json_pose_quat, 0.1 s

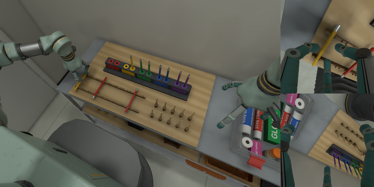R 460 -348 1092, 0 0 -100, -13 99 0, 142, tips 0 -82 147, 71 41 147, -71 41 147. L 434 369 871, 0 -1 -100, 89 -45 1, 39, tips 0 28 147, 24 -14 147, -24 -14 147. Base. Camera 161 -168 1565, 40 24 -89, 45 -89 -4
{"right": {"position": [0.460, -0.348, 1.092], "rotation": [0.000, -0.064, 0.998, 0.001], "gripper": 0.142, "thumb": [0.000, -0.082, 0.147], "index": [0.071, 0.041, 0.147], "middle": [-0.071, 0.041, 0.147]}, "left": {"position": [0.434, 0.369, 0.871], "rotation": [0.003, 0.852, 0.524, 0.000], "gripper": 0.039, "thumb": [0.000, 0.028, 0.147], "index": [0.024, -0.014, 0.147], "middle": [-0.024, -0.014, 0.147]}, "base": [0.000, 0.000, 0.000]}

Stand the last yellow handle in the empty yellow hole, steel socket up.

{"left": {"position": [0.432, 0.369, 0.858], "gripper": 0.028, "thumb": [0.000, 0.022, 0.147], "index": [0.019, -0.011, 0.147], "middle": [-0.020, -0.011, 0.147]}}
